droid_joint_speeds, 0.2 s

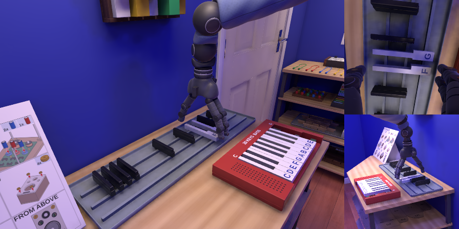R joints 111 26 -124 84 -68 21 -39, 893 -205 54, 0 0 -100, -100 -9 0, 152, tips 0 -92 176, 15 91 178, -15 90 178. Torso joints 576. Base. Camera 442 356 438, 66 -61 -43, -69 -72 -3

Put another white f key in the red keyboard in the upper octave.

[-0.02, 0.00, 0.00, -0.01, 0.01, -0.01, 0.00, 0.00, 0.000, 0.022, 0.000, 0.000, -0.022, 0.000, 0.000, -0.023, 0.000, -0.001, 0.000, 0.000, 0.00]
